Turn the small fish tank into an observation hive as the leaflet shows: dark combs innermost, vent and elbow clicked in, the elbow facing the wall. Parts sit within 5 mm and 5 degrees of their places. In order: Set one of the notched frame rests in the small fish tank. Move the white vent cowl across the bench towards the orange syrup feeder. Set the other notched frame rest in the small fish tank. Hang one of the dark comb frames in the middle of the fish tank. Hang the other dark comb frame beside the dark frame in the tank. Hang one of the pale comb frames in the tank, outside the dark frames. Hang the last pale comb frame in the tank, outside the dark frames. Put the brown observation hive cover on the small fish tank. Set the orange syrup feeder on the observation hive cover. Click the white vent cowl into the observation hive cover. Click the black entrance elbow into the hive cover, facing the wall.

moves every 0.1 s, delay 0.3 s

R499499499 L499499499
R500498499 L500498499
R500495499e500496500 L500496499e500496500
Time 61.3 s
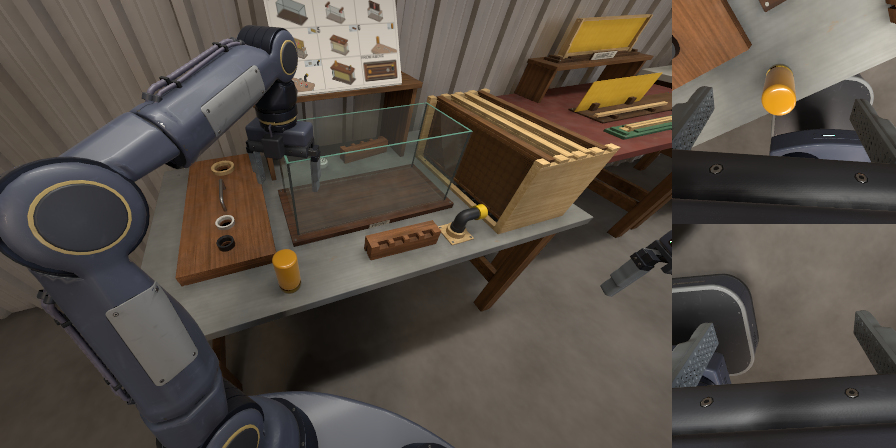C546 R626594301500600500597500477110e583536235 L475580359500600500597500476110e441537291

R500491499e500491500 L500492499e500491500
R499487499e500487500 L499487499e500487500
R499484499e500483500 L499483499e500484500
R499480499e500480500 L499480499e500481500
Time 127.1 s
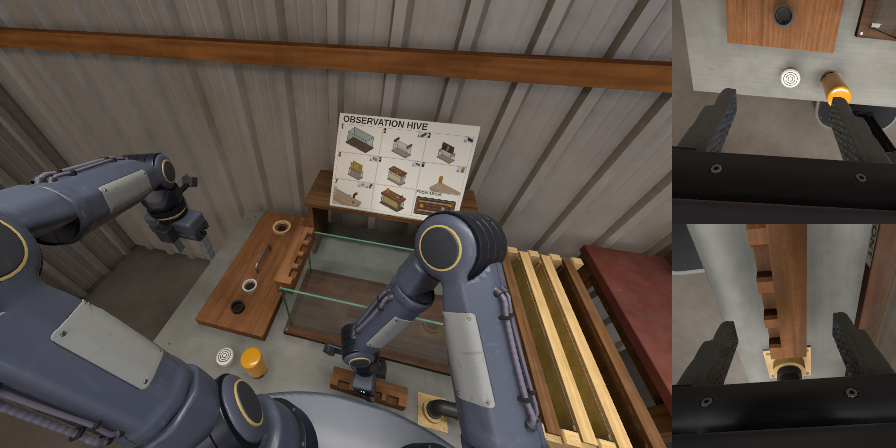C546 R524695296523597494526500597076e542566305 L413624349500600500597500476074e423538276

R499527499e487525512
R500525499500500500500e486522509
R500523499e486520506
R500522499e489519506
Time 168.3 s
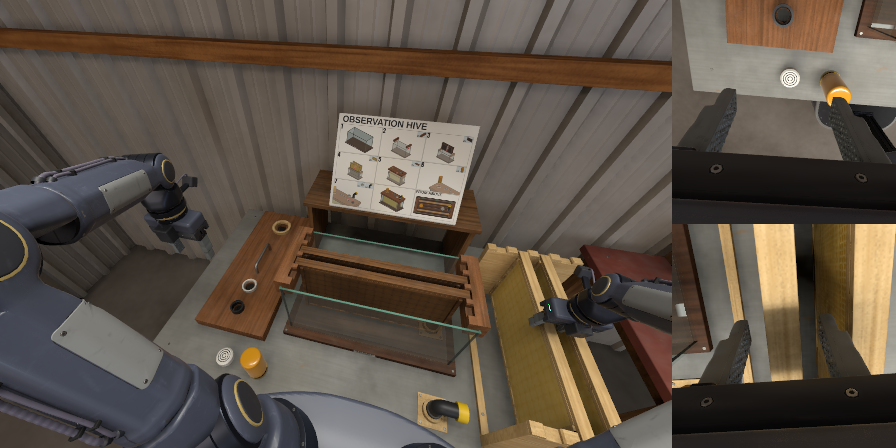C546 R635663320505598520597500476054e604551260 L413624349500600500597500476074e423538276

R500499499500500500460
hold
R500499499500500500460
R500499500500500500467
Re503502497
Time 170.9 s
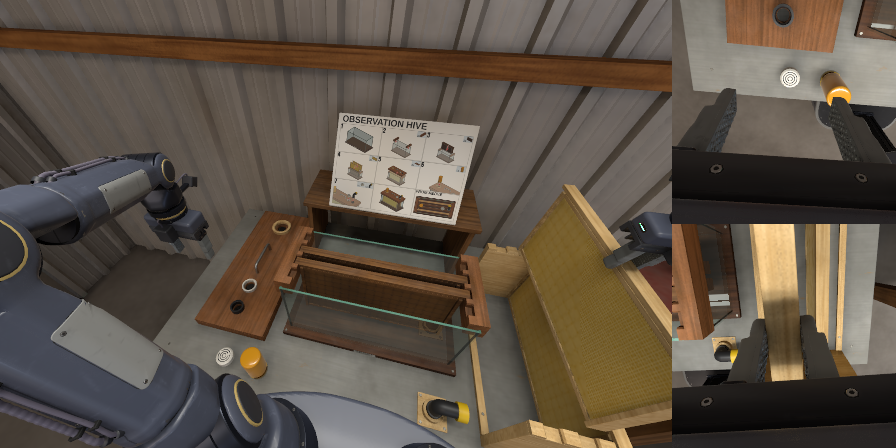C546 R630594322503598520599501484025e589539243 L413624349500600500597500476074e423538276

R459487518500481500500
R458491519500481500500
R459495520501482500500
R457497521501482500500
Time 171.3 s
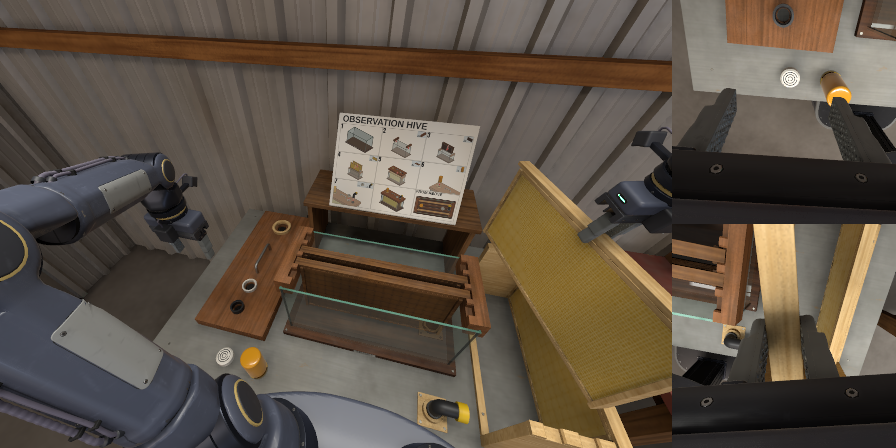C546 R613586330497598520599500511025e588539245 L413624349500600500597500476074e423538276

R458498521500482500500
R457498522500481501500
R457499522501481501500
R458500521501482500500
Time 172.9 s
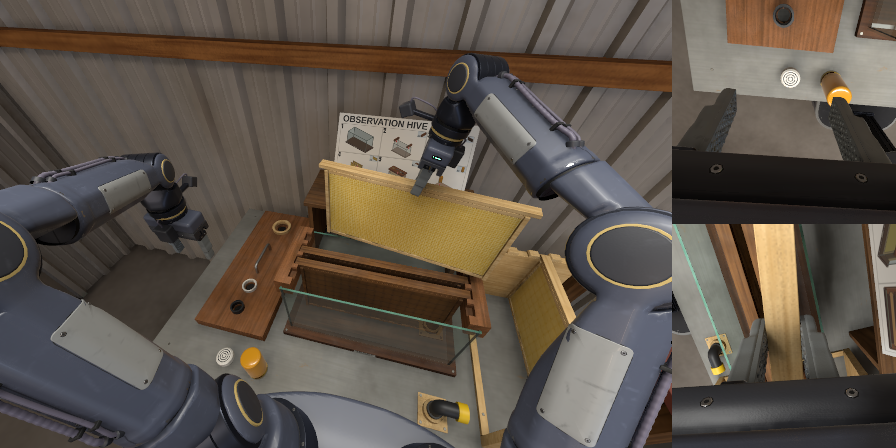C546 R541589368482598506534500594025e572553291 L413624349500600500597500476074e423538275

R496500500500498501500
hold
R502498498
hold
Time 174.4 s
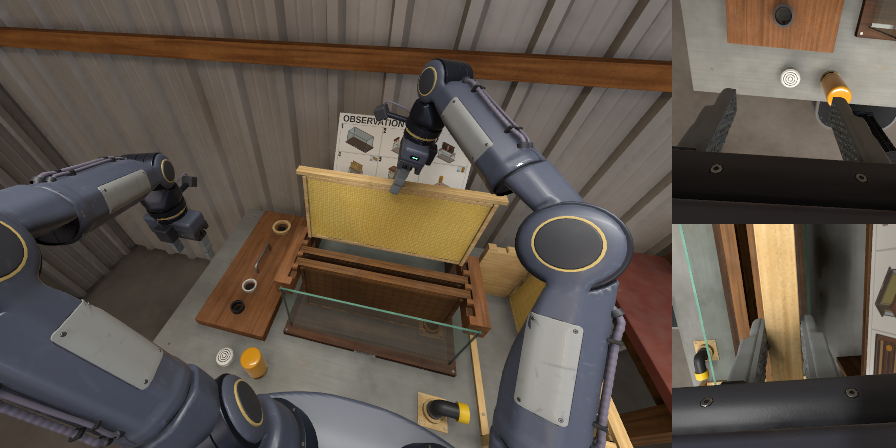C546 R534592371480598505524500597025e569556296 L413624349500600500597500476074e423538275

R501531498
R501538498500500499500
R502546498
R501548498
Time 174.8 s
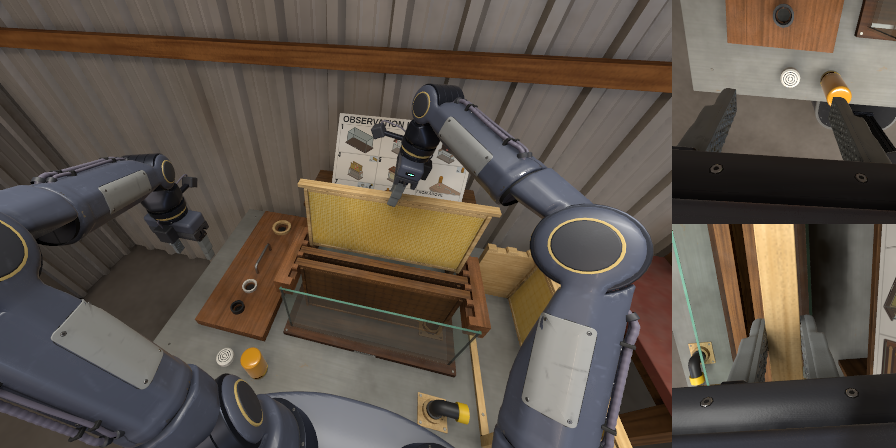C546 R534603371481598505524500597025e574557295 L413624349500600500597500476074e423538275

R502549497499500499500
R501546498
R501545498
R501537498
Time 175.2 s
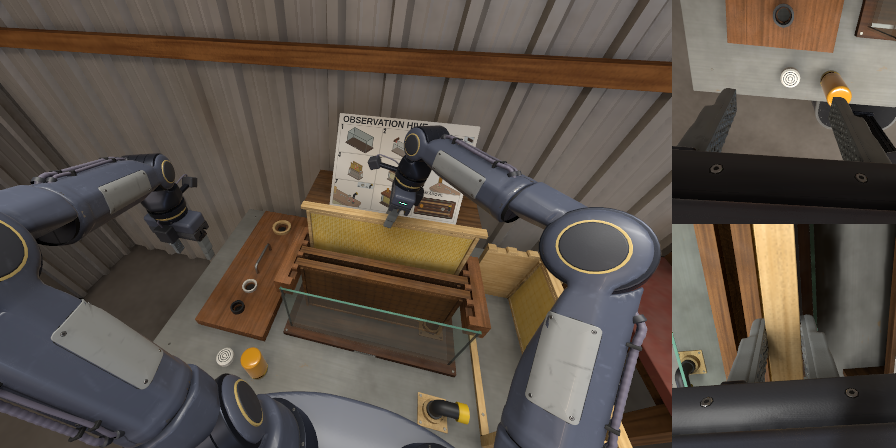C546 R534624371481598505524499597025e577560297 L413624349500600500597500476074e423538275

R502527498499500499500
R501521498
R500518498
R500511499
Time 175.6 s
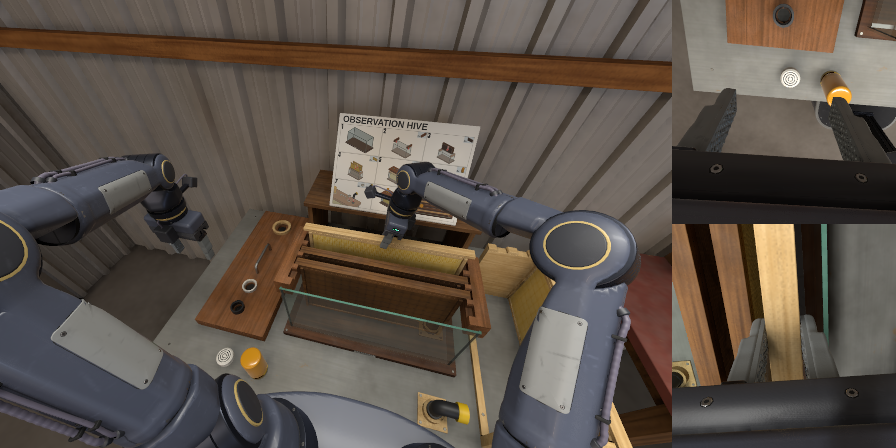C546 R534642371482598505524500597025e578565300 L413624349500600500597500476074e423538275

R499507499
R499506499
R499506499501500501500
R501506499501500502500
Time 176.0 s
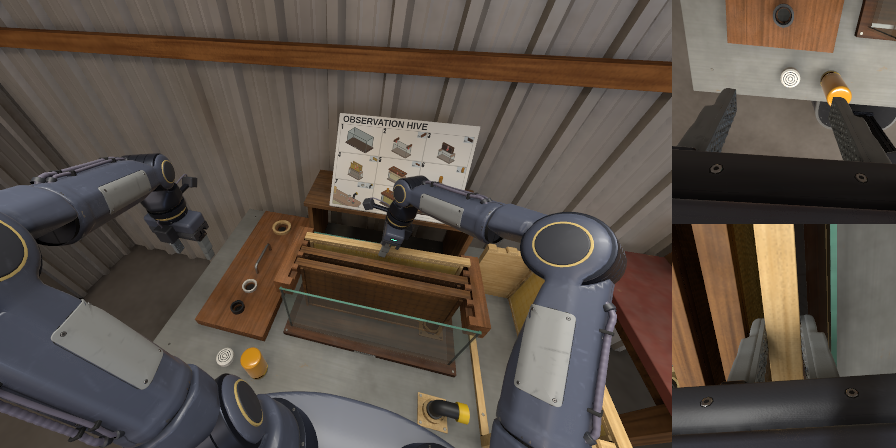C546 R534650371483598504524500597025e578567302 L413624349500600500597500476074e423538275

R502506499
R501504498500500501500
hold
hold
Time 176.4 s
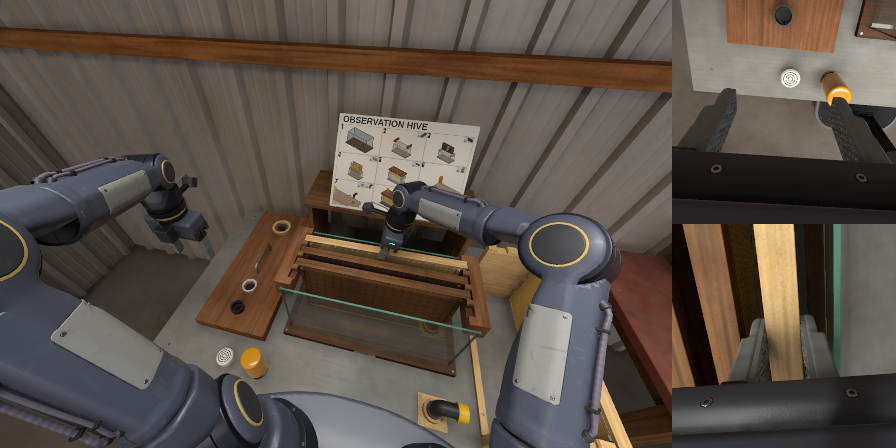C546 R534653371482598505524500597025e579568303 L413624349500600500597500476074e423538275

R501499499500500500511
hold
hold
hold
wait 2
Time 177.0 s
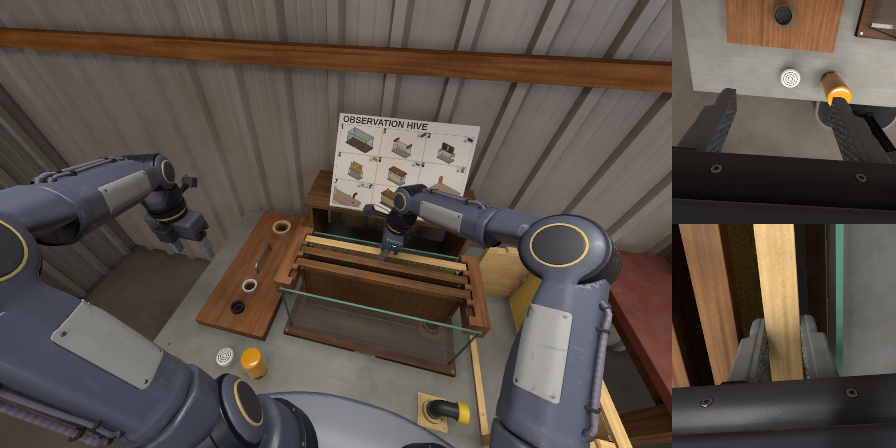C546 R534654371481598505524500597025e580569303 L413624349500600500597500476074e423538275

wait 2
R500486498
R502473498500500500518
R510464495500503500500
R520464490500508500500
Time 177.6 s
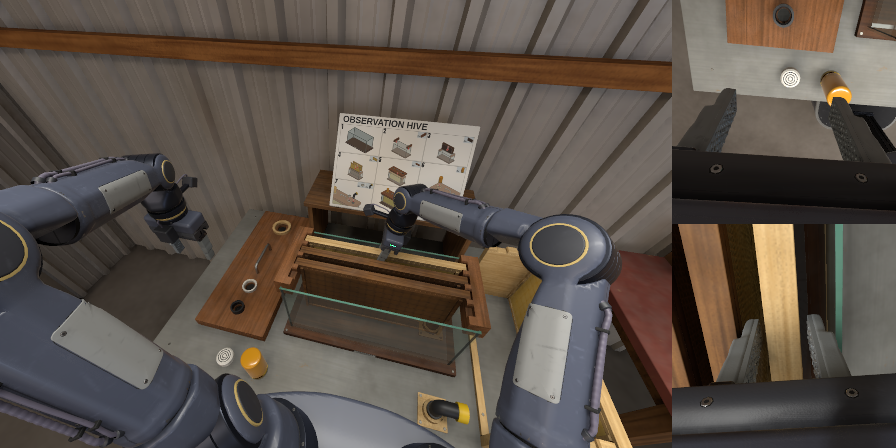C546 R534654371481598504524500597036e579568302 L413624349500600500597500476074e423538275

R533468483500513500500e519480472
R542477479500516500500
R548485477500518500500
R549492476500519500500
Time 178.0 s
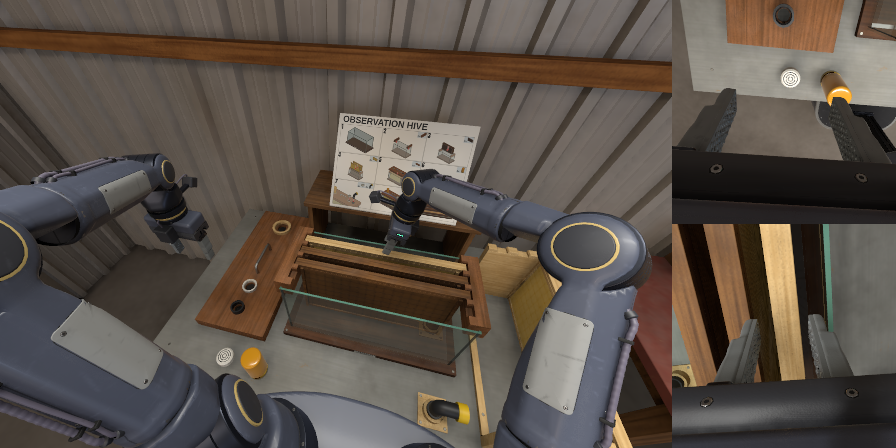C546 R540639368481598507532500595052e584560294 L413624349500600500597500476074e423538275

R550497476500519500500
R550499476500519500500
R549499476500519500500
R550500476500519500500
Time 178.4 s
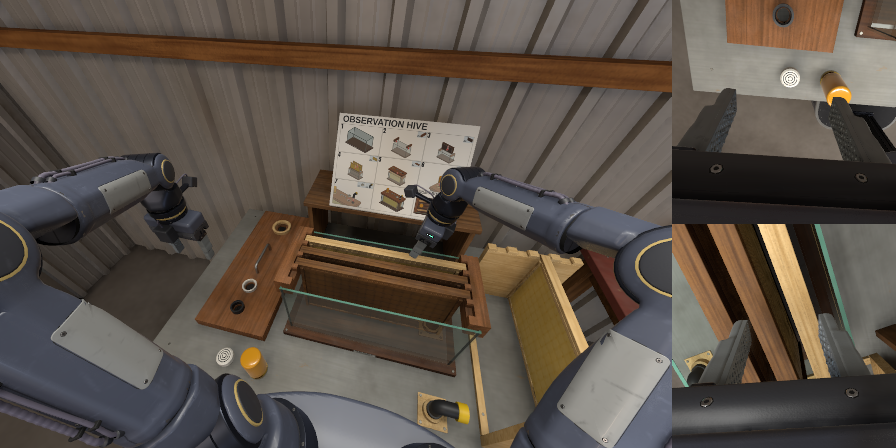C546 R560634359484598512556499583054e592552278 L413624349500600500597500476074e423538276

R550501476500519500500
R549501476500519500500
R550500476500520500500
R549500476500519500500
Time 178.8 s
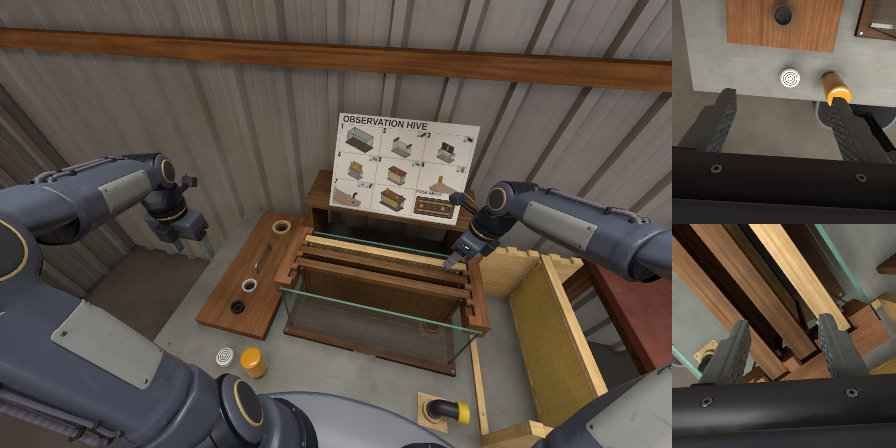C546 R581634349487598516577499564054e595547265 L413624349500600500597500476074e423538276

R548500476500518500500
R550500475500519500500
R550499475500520500500
R549498476500519500500
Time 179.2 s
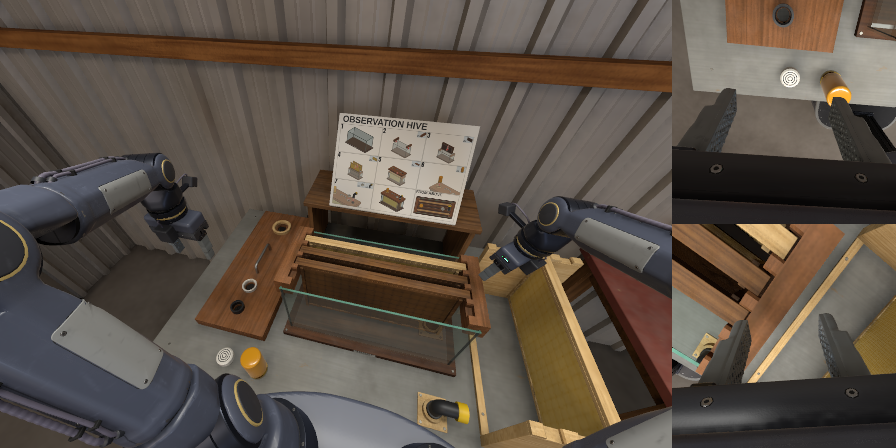C546 R602634339492598519592500539054e596545256 L413624349500600500597500476074e423538276

R549498476500519500500
R548498476500519500500
R549498476500519500500
R546498477500517500500
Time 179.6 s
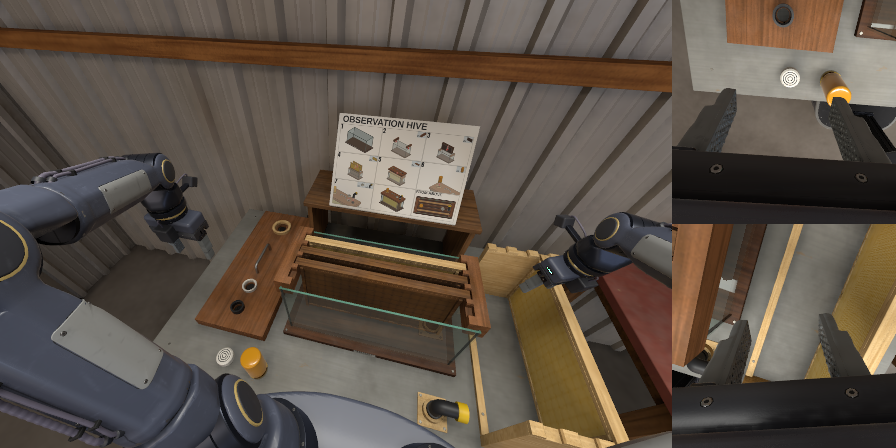C546 R624634329498598521599500511054e597544251 L413624349500600500597500476074e423538276

R539498480500515500500
R529498485500511499500
R515498492500506499500
hold
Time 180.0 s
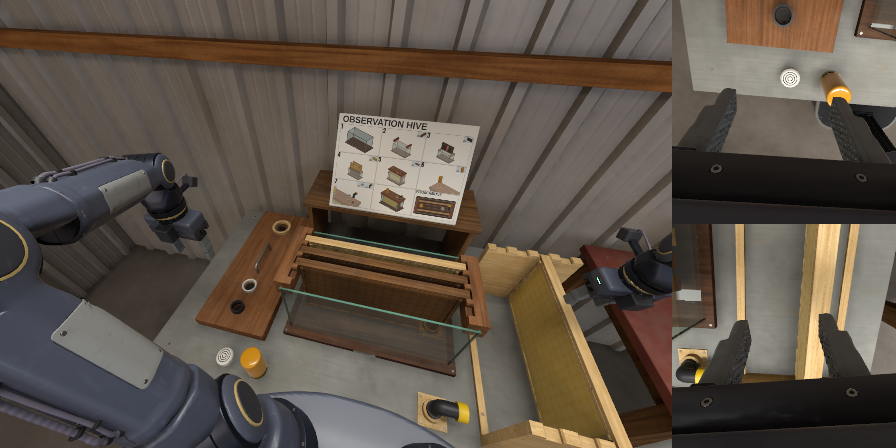C546 R644633319503598521599501484054e599545249 L413624349500600500597500476074e423538276

hold
R499500499
hold
hold
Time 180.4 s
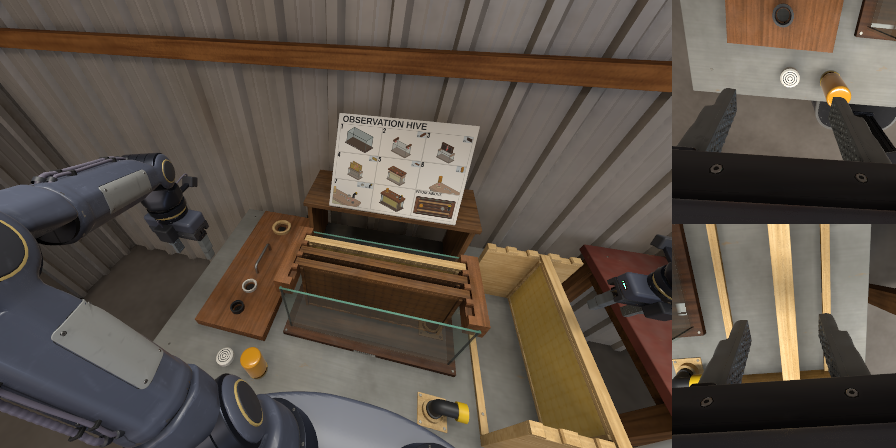C546 R650633316505598520597500476054e600545249 L413624349500600500597500476074e423538276

R499499500
hold
hold
hold
R499510499
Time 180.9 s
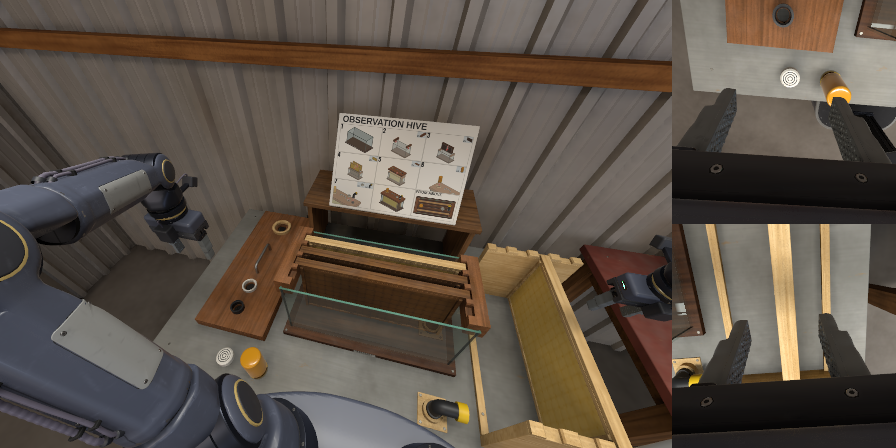C546 R650633316505598520597500476054e600545249 L413624349500600500597500476074e423538276

R499523499
R500534499
R500537499
R500534499
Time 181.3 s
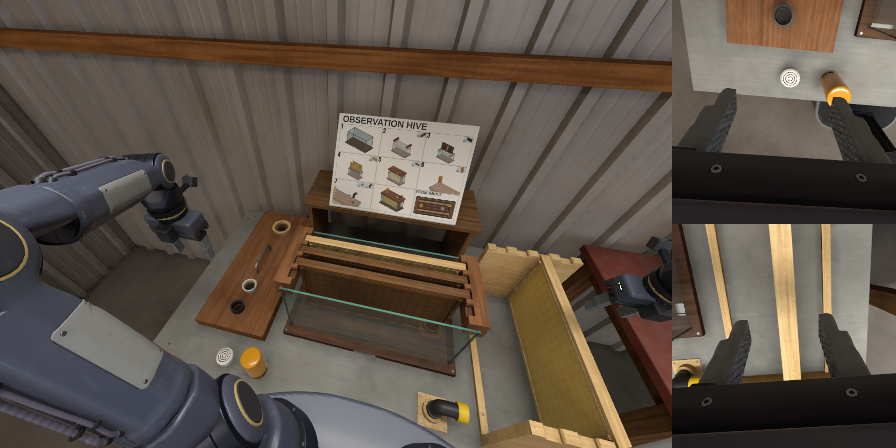C546 R650638316505598520597500476054e601547251 L413624349500600500597500476074e423538276

R500529499
R500525499
R500522499e510510505
R499521499e510510504
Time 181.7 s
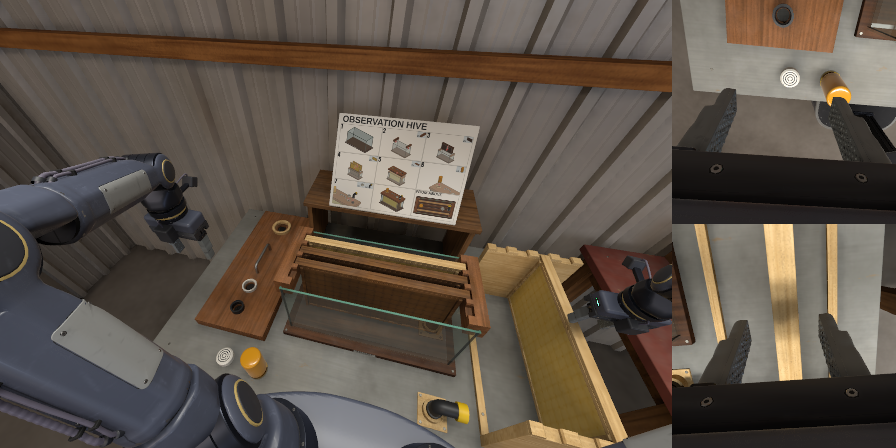C546 R650653316505598520597500476054e606551255 L413624349500600500597500476074e423538276

R500518499
R499511499
hold
hold
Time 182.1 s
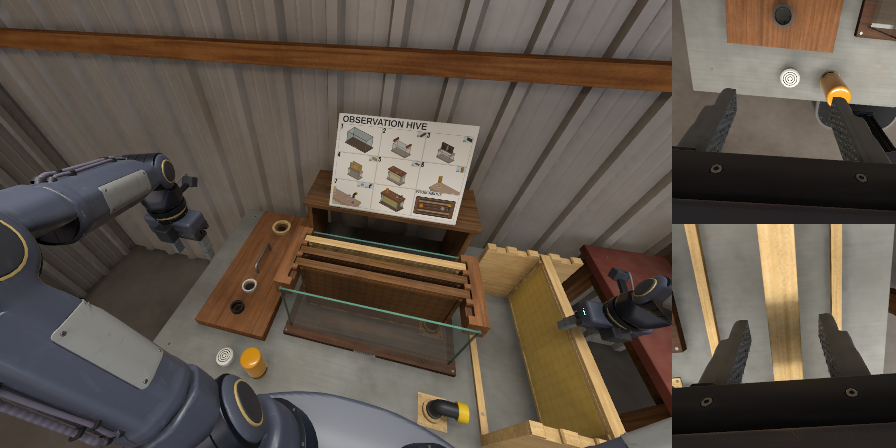C546 R650662316505598520597500476054e609555257 L413624349500600500597500476074e423538276

R500499499500500500460
R500499499500500500460
R500500499500500500460
hold
R499499499500500500460
R499499499500500500464
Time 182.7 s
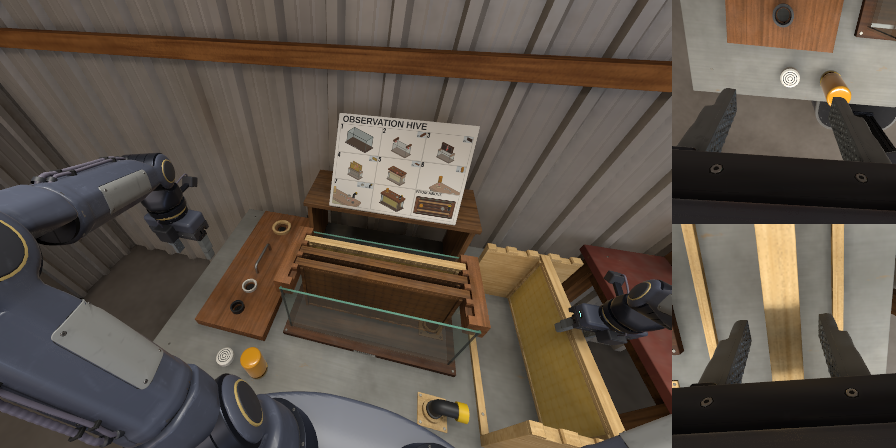C546 R650663316505598520597500476054e610555257 L413624349500600500597500476074e423538276

hold
hold
hold
hold
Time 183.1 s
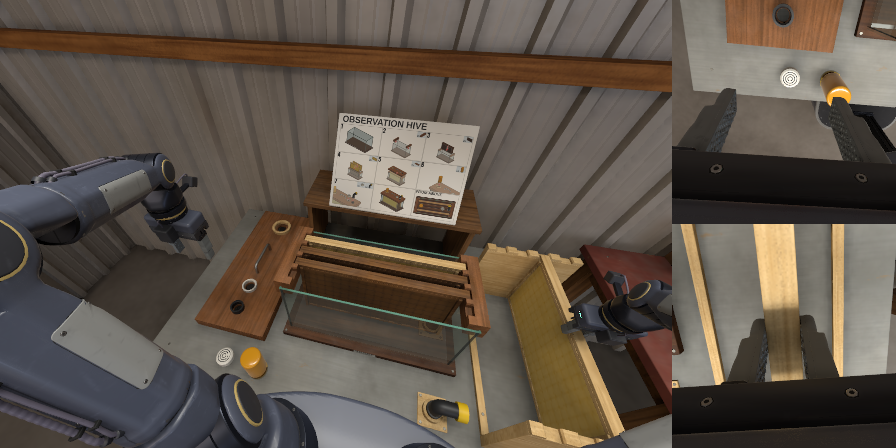C546 R650663316505598520597500476025e610555257 L413624349500600500597500476074e423538276

R499488499
R500476499
R500463500
R500456500
R500448500
R500445500
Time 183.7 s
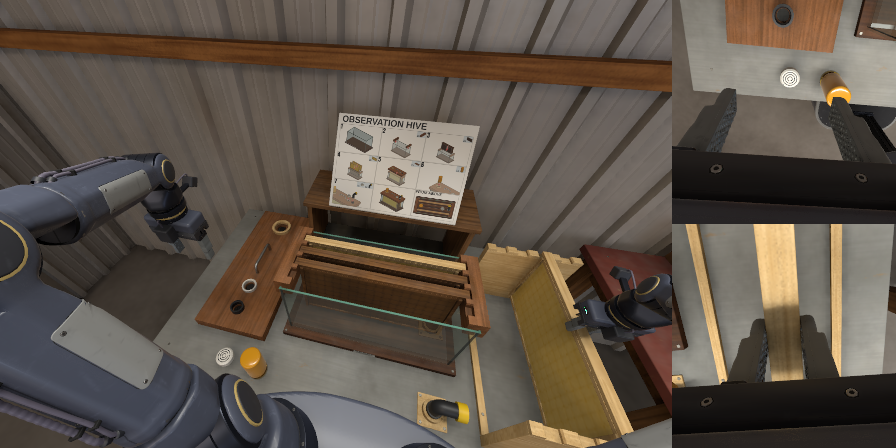C546 R649655316504598520597500476025e607552255 L413624349500600500597500476074e423538276

R500444500
R500444500
R500444499
R499445499
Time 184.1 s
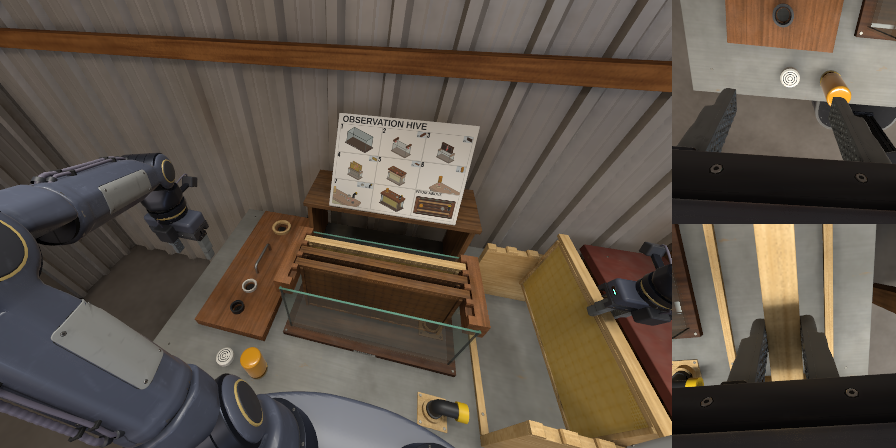C546 R650633316504598519597500476025e600546249 L413624349500600500597500476074e423538276

R500444499
R498446500
R486451502501495500500
R471457505501490500500
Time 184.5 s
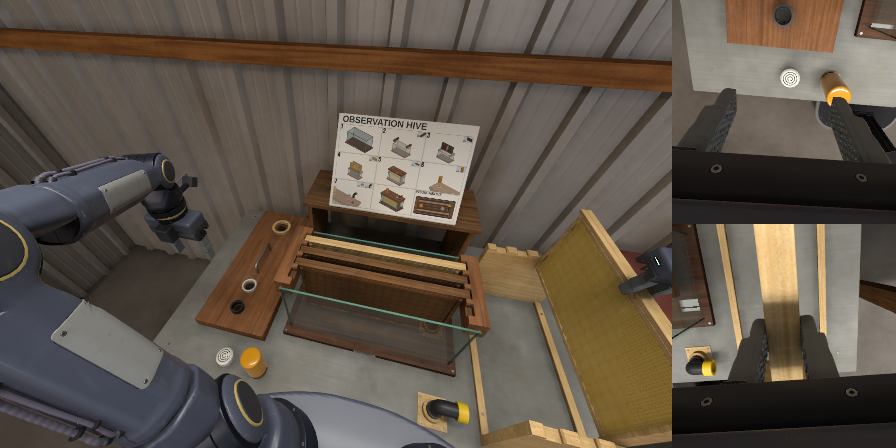C546 R650609316504598519597500476025e596542246 L413624349500600500597500476074e423538276

R458468507501485499500
R451477507501483499500
R448485507500482500500
R447489508500482501500
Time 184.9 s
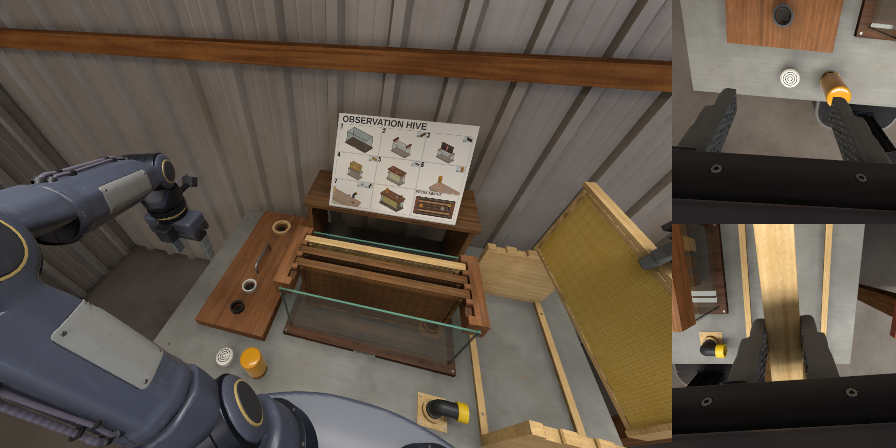C546 R639592318502598520599500490025e591540243 L413624349500600500597500476074e423538276

R448493508501482501500
R447495508501481500500
R447496508500481500500
R447498508500481500500
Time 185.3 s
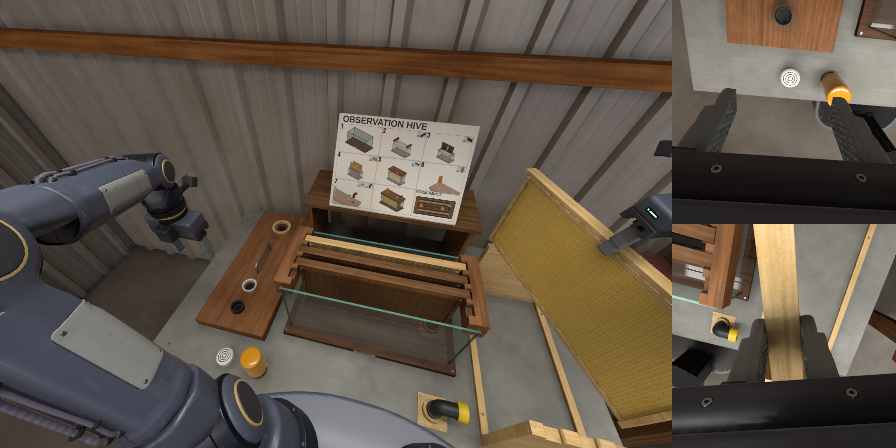C546 R616587322496598520599500517025e586537239 L413624349500600500597500476074e423538276

R447498508500481500500
R449498507500482501500
R449498507500482501500
R448498507500481500500
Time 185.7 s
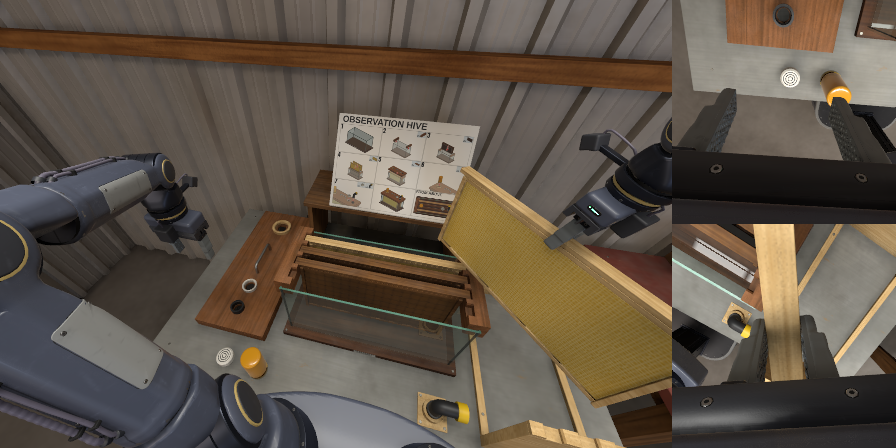C546 R594587326491598518590499544025e585537238 L413624349500600500597500476074e423538276

R447498508500481500500
R449499508501482500500
R448499508501481501500
R450499507500482500500
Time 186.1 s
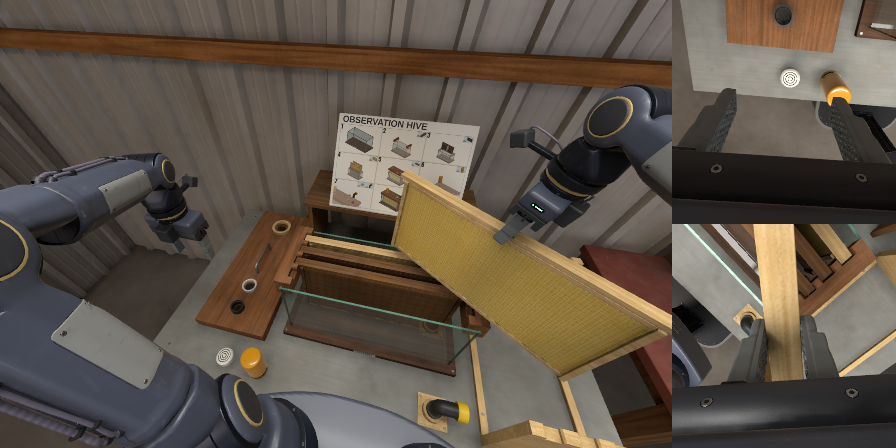C546 R572587330487598515574500567025e585537244 L413624349500600500597500476074e423538276

R450500507500482500500e500506531
R450501507500482500500
R451503507500482501500
R453505507500483501500
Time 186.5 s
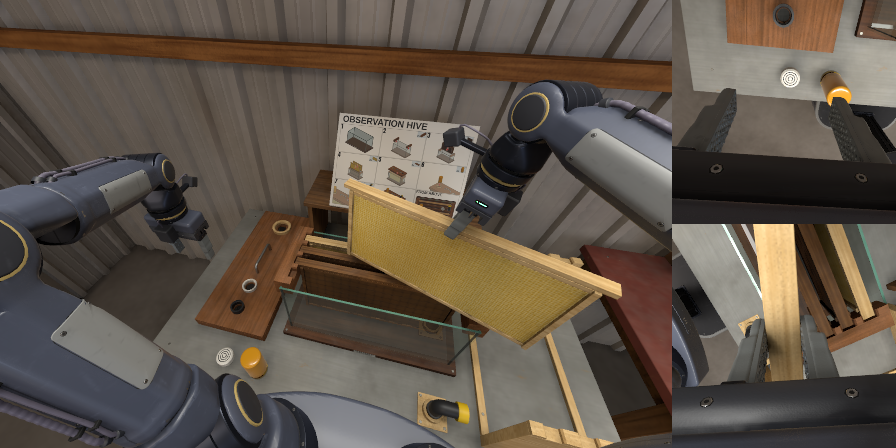C546 R549587334484598510552500585025e585539254 L413624349500600500597500476074e423538276

R462506506500486501500
R472506503501489501500
R484503501501494502500
R496500499500498501500
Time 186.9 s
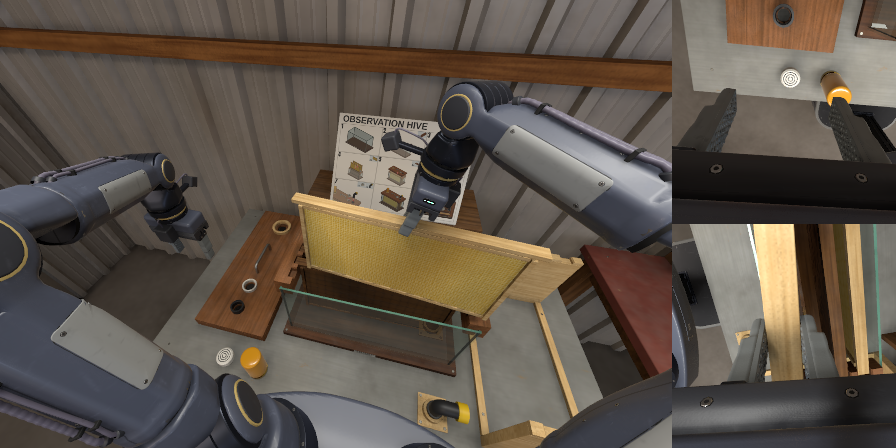C546 R530590337481598505529500596025e582541268 L413624349500600500597500476074e423538275

hold
hold
hold
hold
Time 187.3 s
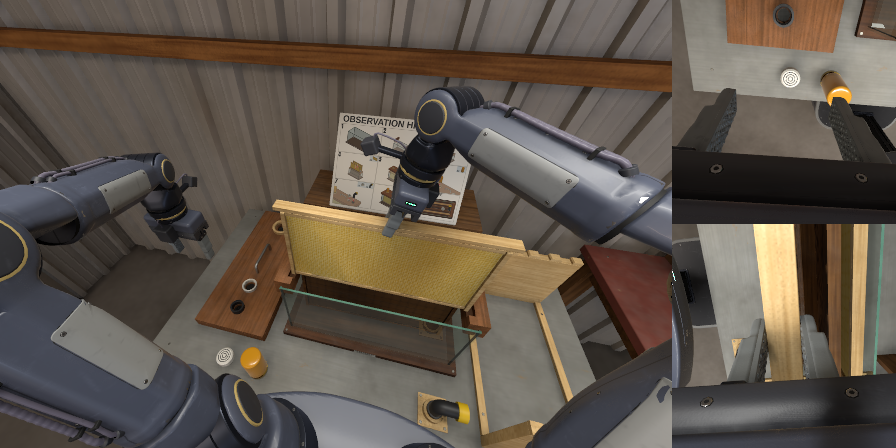C546 R525591338480598505524500597025e581542270 L413624349500600500597500476074e423538276

R502498498
hold
hold
R501498498
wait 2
R500504498
R500511498501500499500
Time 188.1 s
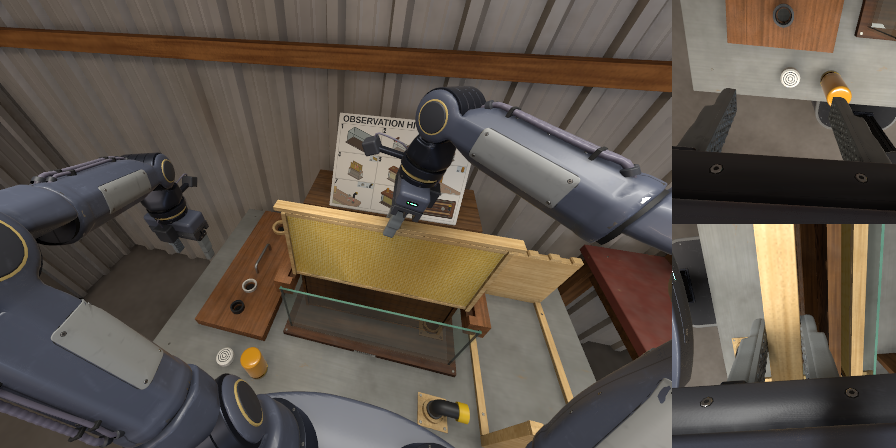C546 R526591338480598505524500597025e581542270 L413624349500600500597500476074e423538276

R500517498
R501520498
R501526498
R502531499
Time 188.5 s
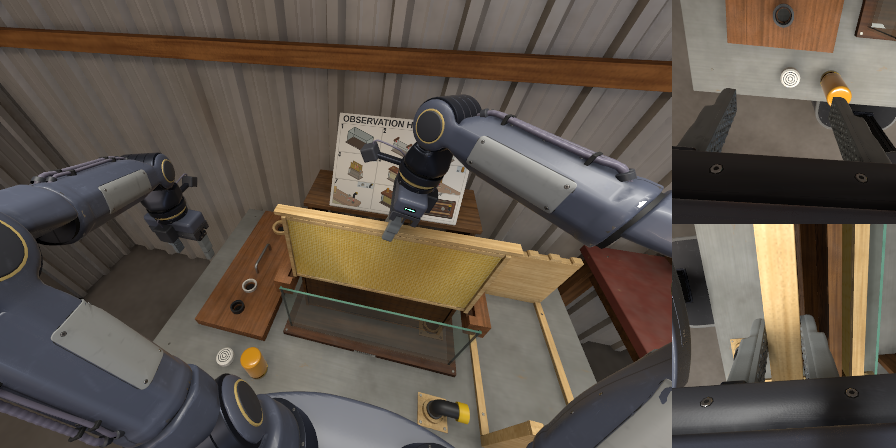C546 R525596338481598506524499597025e581542270 L413624349500600500597500476074e423538276

R501539498
R501545498499500499500
R501549498
R501548499
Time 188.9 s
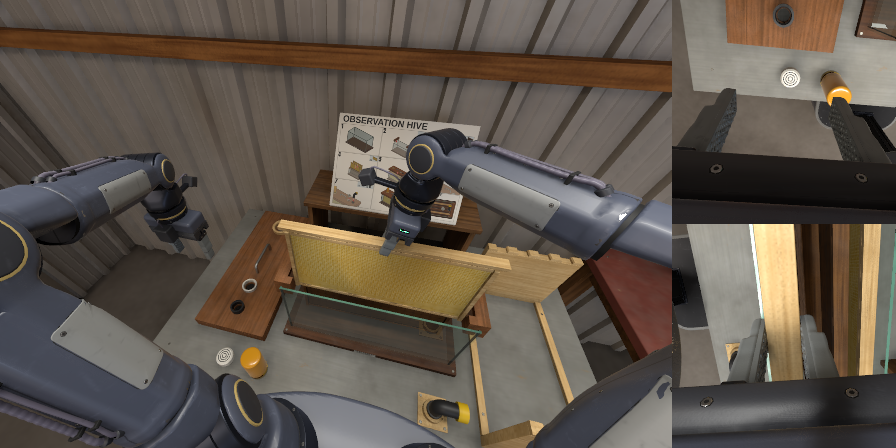C546 R526610338481598506524499597025e583543271 L413624349500600500597500476074e423538276

R501548498
R502544498499500499500
R502537498
R501528498500500499500
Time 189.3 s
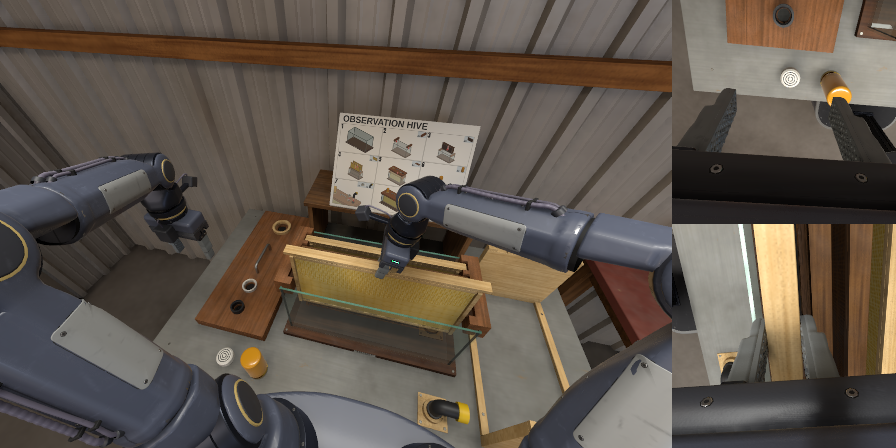C546 R526632338481598505524499597025e583547277 L413624349500600500597500476074e423538276

R501521498
R500518498
R499512499
R499507499
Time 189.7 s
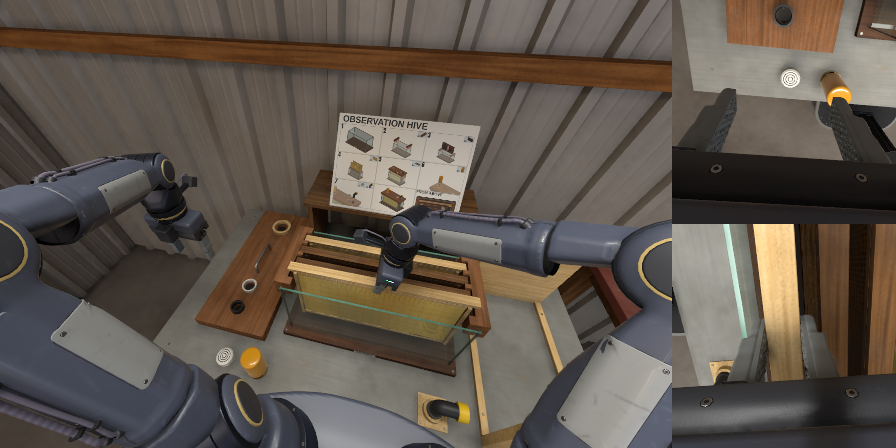C546 R526646337483598505524499597025e583550284 L413624349500600500597500476074e423538275

R499506499
R500506499
R500507499500500501500e504506506
R500507499500500502500
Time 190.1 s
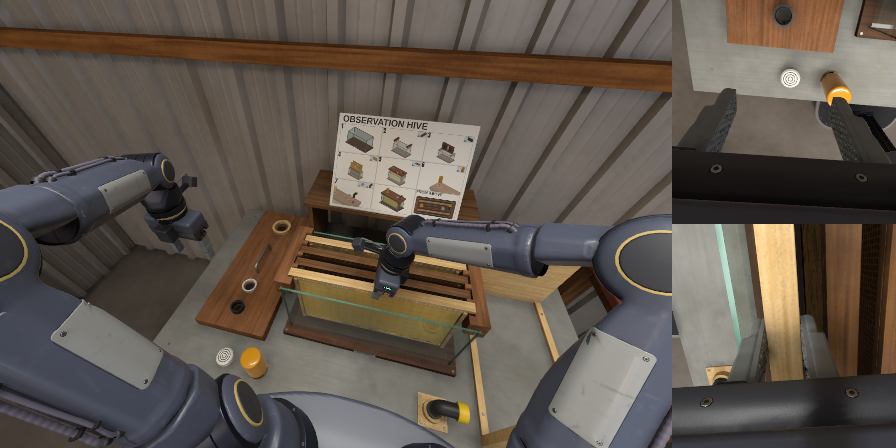C546 R525651337482598505524499597025e582552286 L413624349500600500597500476074e423538275

R501504498
hold
hold
R500500499500500500511
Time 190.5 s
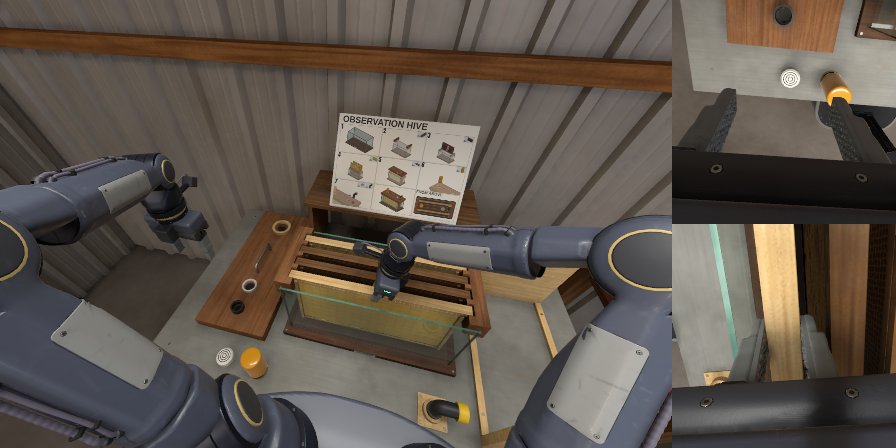C546 R525654337480598505524500597025e584554288 L413624349500600500597500476074e423538275

hold
hold
hold
hold
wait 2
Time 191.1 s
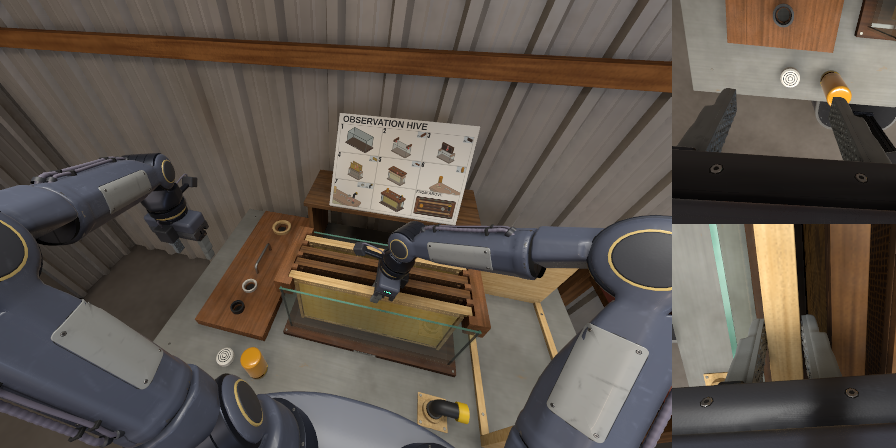C546 R525654338480598505524500597036e584554288 L413624349500600500597500476074e423538276

hold
R501486499 L503508509501500500482
R502472498500501500500 L505518520
R510464496500504499500 L507527530502501499500e483516530
R519463492499508499500 L508531535503501499500e482520535
R531466487498513499500 L509535538503500500500
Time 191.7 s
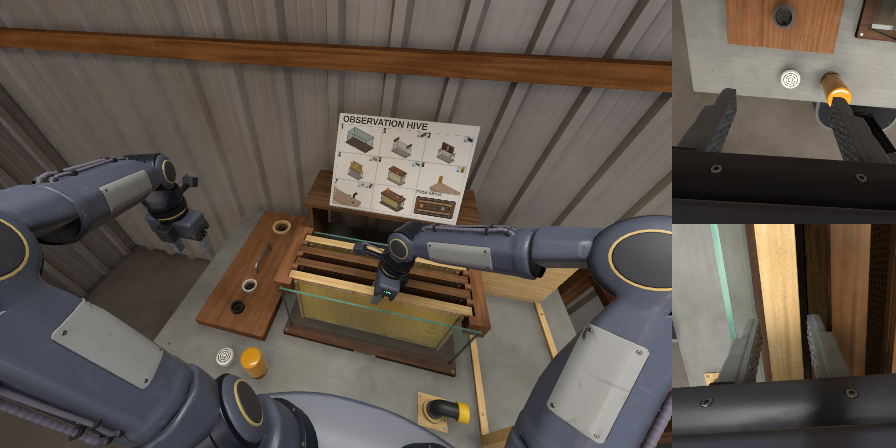C546 R525651338480598505524500597036e584552285 L414627352500600500597500476074e421540280

R539474484498516499500 L510534539504500500500
R544482483498518499500 L510534539504500500500
R544488482497518499500 L509534539503500500500
R545492482497518498500 L509534539503500499500
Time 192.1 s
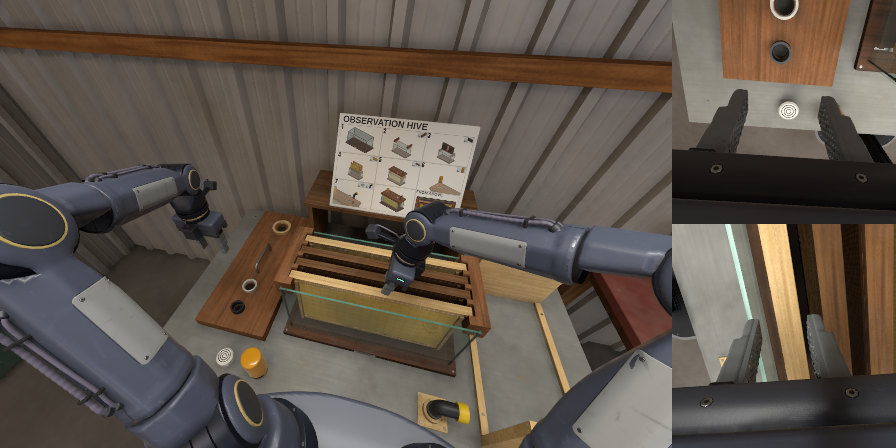C546 R535636334482598506538501592036e588545270 L417641367501600503597500476056e415550296

R545494482498519498500 L509535540504500499500
R544496482498519499500 L509534539504500500500
R545496481497519499500 L509535539504500500500
R545497482497518498500 L509534538
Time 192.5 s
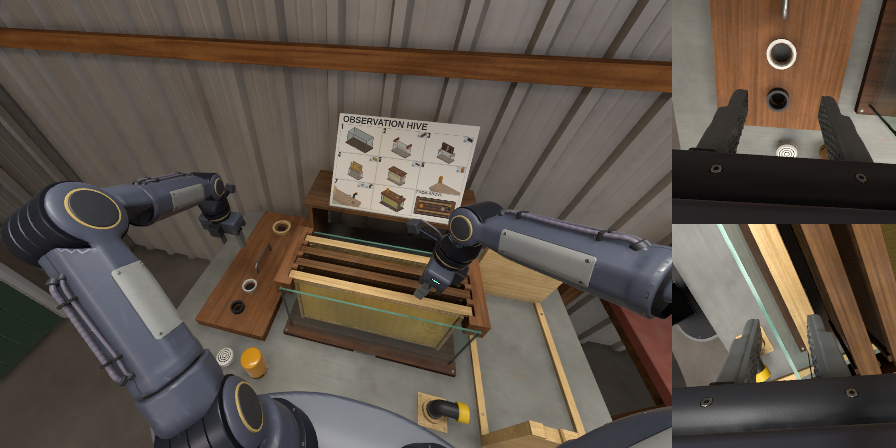C546 R554631327486599507562503579036e589540254 L421656384503600507597499476056e414563313

R546496482497519498500 L508532537503500500500
R544496482497519498500 L506525530503500500500
R545496481498519498500 L504519522503500500500
R545496481498519499500 L502510512
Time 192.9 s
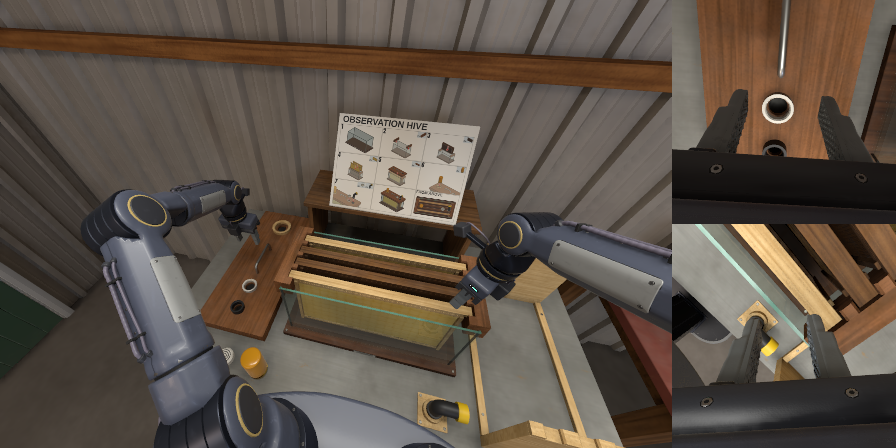C546 R573630319490599507581504558036e588538243 L425672401503599510597499476056e417579327

R546496481498519499500
R545496481497519498500
R545495481497519498500
R544495482498518498500 L500499499
